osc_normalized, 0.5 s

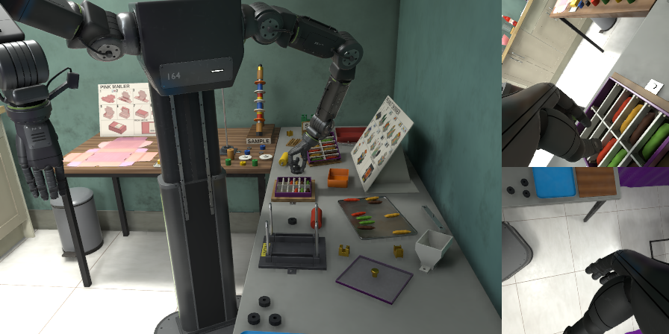R 420 -359 445, -70 -12 -71, 70 12 -71, 81, tips 13 -10 103, 18 89 104, 3 90 105, -11 90 102, -24 88 86. L -118 407 92, 18 -8 -98, 61 79 5, 9, tips 13 -24 105, 13 -55 106, 5 -37 62, -8 -34 55, -18 -33 50. Base. Camera 1219 -265 716, -87 32 -37, 36 93 -6

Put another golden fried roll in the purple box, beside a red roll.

[0.006, 0.001, -0.002, 0.000, 0.000, 0.000, -1.00, 0.000, 0.000, 0.000, 0.000, 0.000, 0.000, 0.000, 0.000, 0.000, 0.000, 0.000, 0.000, 0.000, 0.000, 0.000, 0.569, 0.247, 0.016, 0.193, 0.107, -0.495, 0.77, 0.000, 0.000, 0.000, 0.000, 0.000, 0.000, 0.000, 0.000, 0.000, 0.000, 0.000, 0.000, 0.000, 0.000, 0.000, 0.000, 0.000, 0.000]
